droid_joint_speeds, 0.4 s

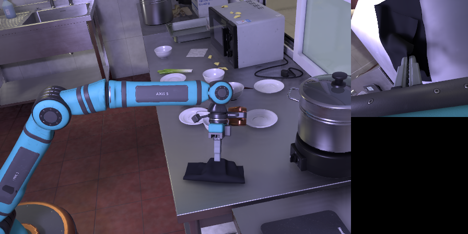R joints -44 35 64 -26 91 23, 777 546 49, 18 -44 -88, -33 82 -47, 2. Camera 1291 -221 800, -56 64 -52, 79 60 -13

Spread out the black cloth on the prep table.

[0.02, -0.01, 0.07, 0.15, -0.13, -0.01, 1.00]
